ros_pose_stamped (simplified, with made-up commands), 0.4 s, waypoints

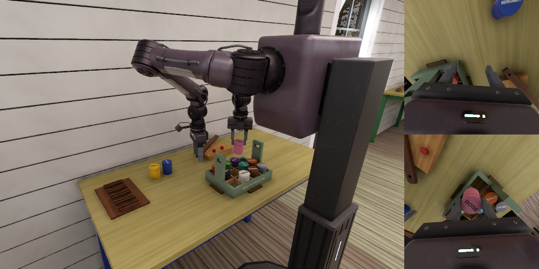R 341 -52 150, 0 0 -100, -71 -71 1, 46. L 414 133 107, 0 0 -100, 94 -34 0, 68. Base. Camera -340 669 575, 75 -55 -37, -60 -80 0
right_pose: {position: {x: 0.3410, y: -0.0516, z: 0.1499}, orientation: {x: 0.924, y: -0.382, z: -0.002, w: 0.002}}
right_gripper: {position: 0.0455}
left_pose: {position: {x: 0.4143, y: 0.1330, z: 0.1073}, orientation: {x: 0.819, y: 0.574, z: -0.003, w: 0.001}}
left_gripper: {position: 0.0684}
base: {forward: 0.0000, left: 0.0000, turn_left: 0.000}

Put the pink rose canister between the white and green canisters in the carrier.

right_pose: {position: {x: 0.2773, y: 0.0297, z: 0.1313}, orientation: {x: 0.925, y: -0.381, z: -0.002, w: 0.001}}
right_gripper: {position: 0.0397}
left_pose: {position: {x: 0.5166, y: 0.2289, z: 0.1073}, orientation: {x: 0.916, y: 0.400, z: -0.003, w: 0.001}}
base: {forward: -0.0001, left: 0.0000, turn_left: 0.000}
